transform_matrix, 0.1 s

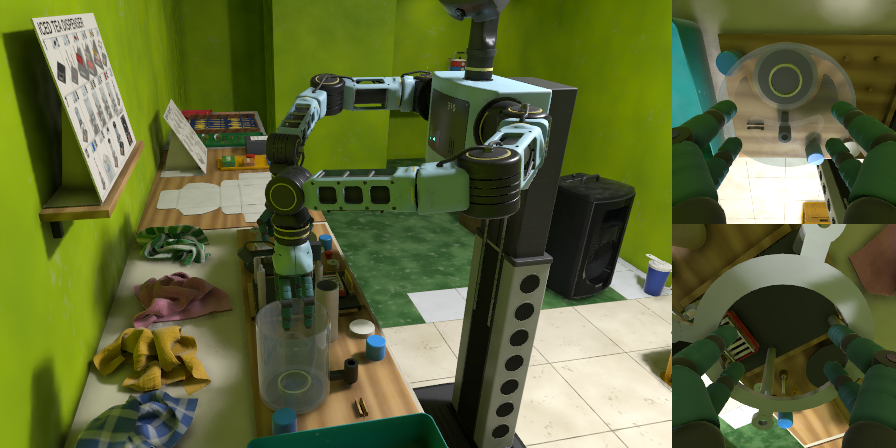R 499 -16 966, 0 0 -100, 86 -51 0, 74, tips 19 -46 131, 19 44 131, -19 45 131, -19 -45 131. L 531 322 988, 0 0 -100, -1 -100 0, 77, tips 19 47 131, 19 -47 131, -19 -47 131, -19 47 131. Base. Camera 640 1082 1484, -21 -89 -40, -97 23 2
right matrix: 0.510 0.860 0.000 0.499 0.860 -0.510 -0.003 -0.016 -0.003 0.002 -1.000 0.966; gripper: 0.074; thumb: 0.019 -0.046 0.131; index: 0.019 0.044 0.131; middle: -0.019 0.045 0.131; ring: -0.019 -0.045 0.131
left matrix: 1.000 -0.010 -0.004 0.531 -0.010 -1.000 0.003 0.322 -0.004 -0.002 -1.000 0.988; gripper: 0.077; thumb: 0.019 0.047 0.131; index: 0.019 -0.047 0.131; middle: -0.019 -0.047 0.131; ring: -0.019 0.047 0.131
base: 0.000 0.000 0.000

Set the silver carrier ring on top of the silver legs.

right matrix: 0.510 0.860 0.001 0.498 0.860 -0.510 0.003 -0.013 0.003 0.000 -1.000 0.954; gripper: 0.111; thumb: 0.020 -0.063 0.128; index: 0.019 0.072 0.124; middle: -0.019 0.069 0.126; ring: -0.019 -0.068 0.127
left matrix: 1.000 -0.010 -0.004 0.531 -0.010 -1.000 0.003 0.321 -0.004 -0.003 -1.000 0.988; gripper: 0.078; ring: -0.019 0.047 0.132
